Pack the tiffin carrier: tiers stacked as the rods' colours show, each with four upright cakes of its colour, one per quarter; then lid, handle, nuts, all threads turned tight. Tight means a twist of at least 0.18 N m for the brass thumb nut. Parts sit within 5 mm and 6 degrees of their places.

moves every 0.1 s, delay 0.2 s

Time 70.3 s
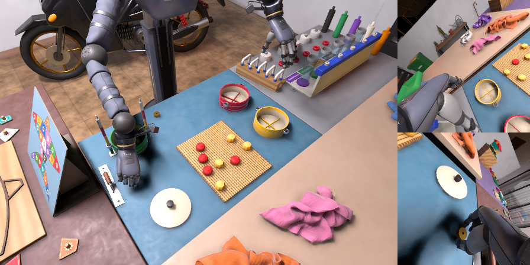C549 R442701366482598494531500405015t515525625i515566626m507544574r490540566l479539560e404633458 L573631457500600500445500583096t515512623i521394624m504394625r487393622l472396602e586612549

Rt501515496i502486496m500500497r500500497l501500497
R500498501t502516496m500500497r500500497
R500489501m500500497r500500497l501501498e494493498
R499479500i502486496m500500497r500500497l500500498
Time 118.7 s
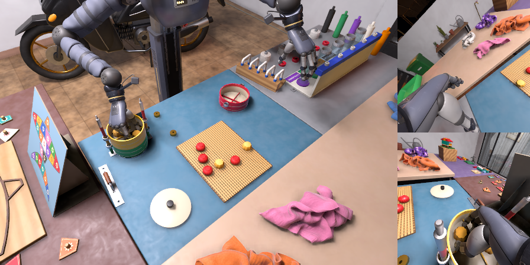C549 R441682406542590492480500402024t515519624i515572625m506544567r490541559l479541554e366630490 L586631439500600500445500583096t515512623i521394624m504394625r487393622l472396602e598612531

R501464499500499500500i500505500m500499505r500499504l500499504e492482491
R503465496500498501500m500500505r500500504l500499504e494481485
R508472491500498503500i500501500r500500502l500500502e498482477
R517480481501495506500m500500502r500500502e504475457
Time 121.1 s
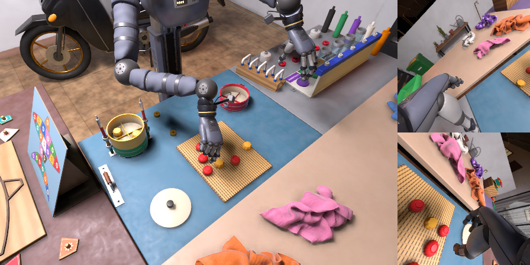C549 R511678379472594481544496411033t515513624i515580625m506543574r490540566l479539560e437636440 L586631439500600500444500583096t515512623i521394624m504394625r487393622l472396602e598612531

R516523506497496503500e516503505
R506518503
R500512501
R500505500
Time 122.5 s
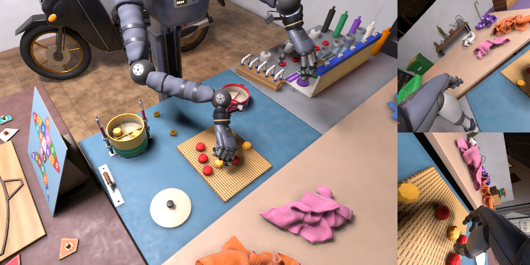C549 R522692382466591474552495414029t515516624i515577625m506543574r490540566l479539560e450639444 L586631439500600500445500583096t515512623i521394624m504394625r487393622l472396602e598612531

R500508500t500504500i500495500
Rt500504500i500495500
Rt500504500i500497500
Rt500503499i500496499
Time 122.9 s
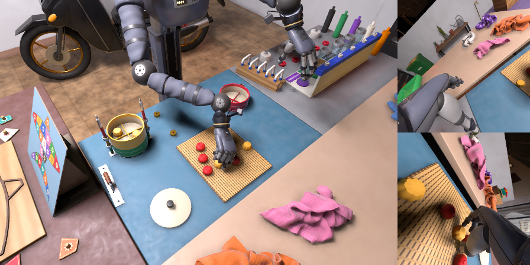C549 R521697382466591474551495414022t515521625i515571626m506543574r490540566l479539560e451641446 L586631439500600500445500583096t515512623i521394624m504394625r487393622l472396602e598612531

Rt501505499i501494499m500500497r500500498l500500498
Rr500500497
Rt501507499i501493499m500500497l500500497
R500498500t500507499m500500497r500500497
R500489500m500500497r500500497l500500498
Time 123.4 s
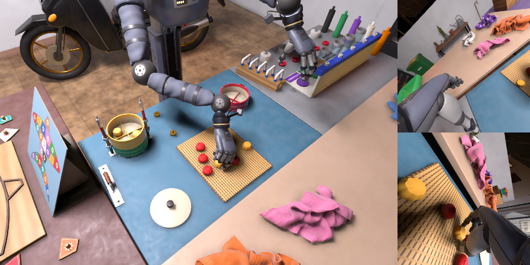C549 R521697382466591474552495414020t515522624i516570626m506543571r491540563l479539558e451641446 L586631439500600500445500583096t515512623i521394624m504394625r487393622l472396602e598612531

R499478500m500500497l500501498
R493467502500499500500
R485461503500497500500r499501499l500501498
R473460505500493501500e460490488
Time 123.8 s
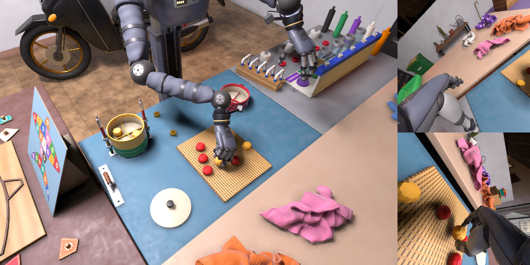C549 R521690382467591474552495415020t515522624i516569626m506544567r491540560l479540555e450640445 L586631439500600500445500583096t515512623i521394624m504394625r487393622l472396602e598612531

R463463508500491501500e449488489
R456468509501489500500
R453473510501488500500
R451478511500487500500
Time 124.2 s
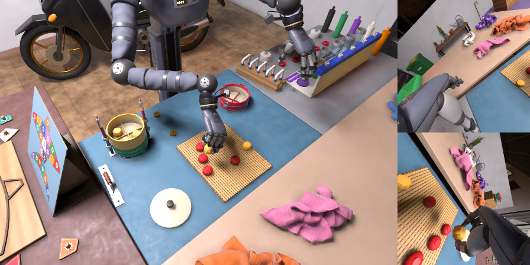C549 R509674385469590470561494421020t515522624i515569626m506543567r490541560l478541553e434636440 L586631439500600500445500583096t515512623i521394624m504394625r487393622l472396602e598612531

R449482511500487500500
R447485510501486500500
R446488510501486500500
R446490511501486500500
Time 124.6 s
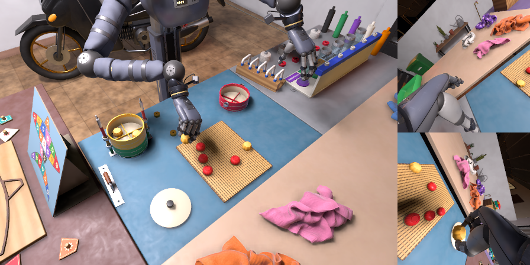C549 R488665389476590464575494434020t515522624i515569626m506543567r490541560l478541553e407628441 L586631439500600500445500583096t515512623i521394624m504394625r487393622l472396602e598612531

R446492511501486500500
R446495511500486500500
R446498511500486500500
R445501511501486500500
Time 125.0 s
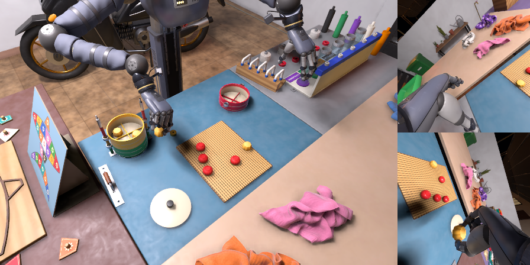C549 R465660393484590460587494451020t515522624i515569626m506543567r490541560l478541553e380609449 L586631439500600500445500583096t515512623i521394624m504394625r487393622l472396602e598612531

R446504511501486500500
R452508509500488500500
R459512508500490500500
R470518506500492500500
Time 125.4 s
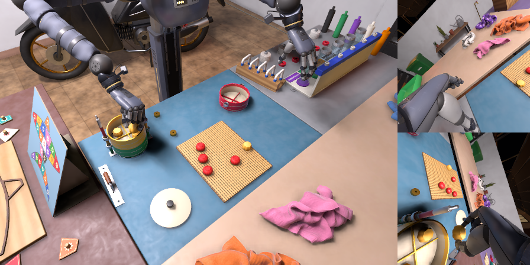C549 R442661397492590458595495470020t515522624i515569626m506543567r490541560l478541553e367579461 L586631439500600500445500583096t515512623i521394624m504394625r487393622l472396602e598612531

R481523504500495500500
R490530502501497500500
R496535501t502506499i500494499m500501499r500501499
R500532500
